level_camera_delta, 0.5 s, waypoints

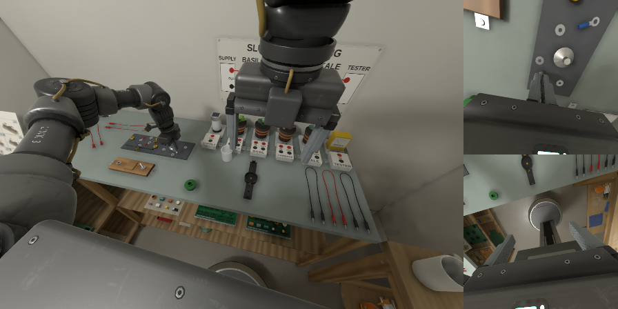R 62 188 181, 0 100 0, 97 0 -25, 110. L -286 567 543, 0 100 0, 21 0 98, 4. Base. Camera 619, 0 75 66, 100 0 0

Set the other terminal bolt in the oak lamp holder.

R499500500 L323476455500521500496 B500500500
